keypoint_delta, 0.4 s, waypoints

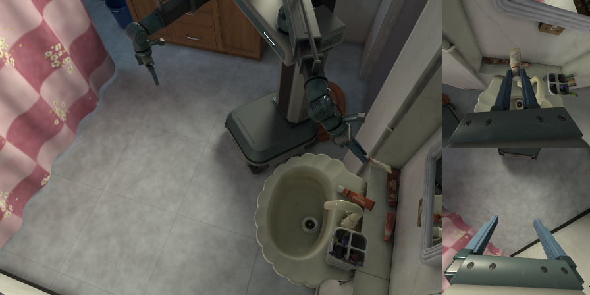R -395 1081 986, 0 100 0, 44 0 -90, 80. L 392 1005 508, 64 68 -36, -23 -27 -93, 17. Camera 2167, -7 87 49, 100 8 0

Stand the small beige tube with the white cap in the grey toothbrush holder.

R500499500501500501501500501 L515516418463522492437534476
